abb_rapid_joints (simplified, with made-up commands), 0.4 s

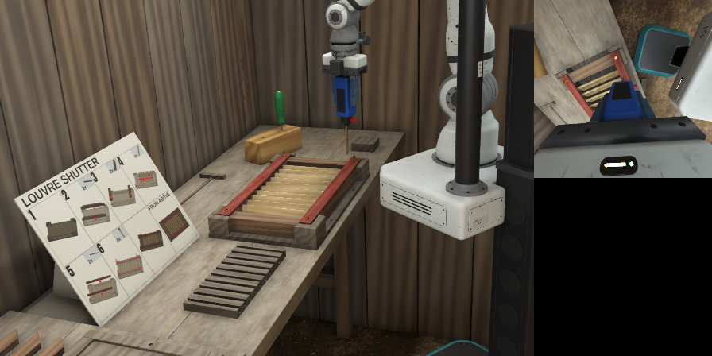R joints -22 0 133 0 47 96, 369 123 252, 0 0 -100, -96 -27 0, 42. Torso joints 529. Base. Camera -1087 1289 769, 79 -49 -36, -55 -83 -7
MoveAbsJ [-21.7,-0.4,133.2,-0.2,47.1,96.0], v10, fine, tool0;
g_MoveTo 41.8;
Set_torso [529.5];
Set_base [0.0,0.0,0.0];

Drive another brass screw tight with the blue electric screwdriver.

MoveAbsJ [-12.2,2.1,130.5,-0.3,47.3,90.5], v200, fine, tool0;
g_MoveTo 30.0;
